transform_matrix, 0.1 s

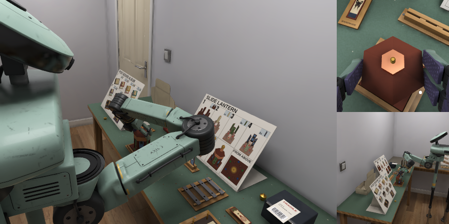R 540 434 924, 50 36 -79, 58 -82 0, 75. Base. Camera 224 -448 1438, 42 82 -39, 90 -43 6
matrix: 0.641 0.579 0.504 0.540 0.456 -0.816 0.356 0.434 0.617 0.001 -0.787 0.924; gripper: 0.075
base: 0.000 0.000 0.000

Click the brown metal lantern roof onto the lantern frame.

matrix: 0.640 0.579 0.505 0.540 0.457 -0.816 0.354 0.435 0.617 0.004 -0.787 0.926; gripper: 0.064
